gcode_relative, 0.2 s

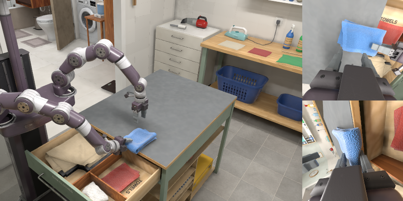R 473 287 864, -1 89 -46, 0 -46 -89, 43. L 463 399 983, 0 0 -100, 0 -100 0, 60. Base. Camera 1283 -611 1911, -50 69 -52, 79 61 4

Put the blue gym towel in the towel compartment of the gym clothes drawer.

T1 G91 G1 X0.1 Y-0.9 Z-4.2 A0.0 B0.0 C0.0 S14.5
